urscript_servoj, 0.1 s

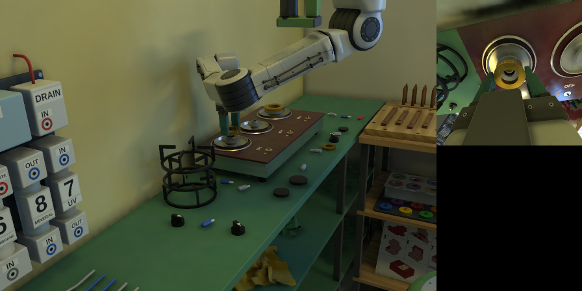R joints -57 70 93 107 -70 -93 -51, 740 -2 143, 0 0 -100, 0 -100 0, 65. Torso joints 488. Base. Camera -3 1261 658, 50 -79 -37, -86 -51 -6
servoj([-0.9867, 1.2302, 1.6239, 1.8705, -1.2288, -1.6215, -0.8814])
rq_move(79)
set_torso([0.488])
set_base([0.000, 0.000, 0.0000])

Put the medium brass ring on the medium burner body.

servoj([-0.9891, 1.2117, 1.6411, 1.8595, -1.2063, -1.6080, -0.8737])
rq_move(116)
set_base([0.000, 0.000, -0.0001])
